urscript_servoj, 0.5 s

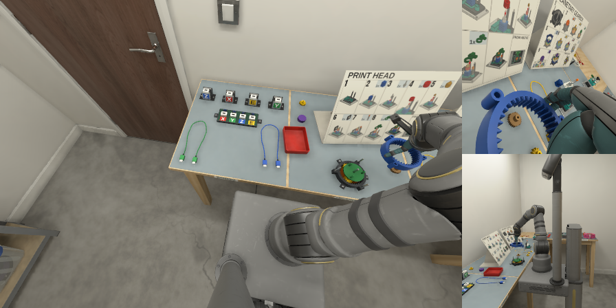R joints 76 14 37 112 -51 31 63, 382 -337 172, 0 -1 -100, 39 -92 1, 81, tips 13 -21 97, 18 99 99, 4 99 99. Torso joints 595. Base. Camera 4 171 686, 46 9 -89, 19 -98 0
servoj([1.3279, 0.2475, 0.6500, 1.9585, -0.8859, 0.5372, 1.1065])
rq_move(0)
set_thumb([0.013, -0.021, 0.097])
set_index([0.018, 0.099, 0.099])
set_middle([0.004, 0.099, 0.099])
set_torso([0.595])
set_base([0.000, 0.000, 0.0000])

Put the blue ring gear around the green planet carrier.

servoj([1.3268, 0.2461, 0.6501, 1.9593, -0.8864, 0.5383, 1.1082])
set_thumb([0.011, -0.018, 0.098])
set_index([0.017, 0.085, 0.104])
set_middle([0.004, 0.093, 0.101])
set_base([0.016, 0.028, 0.0000])
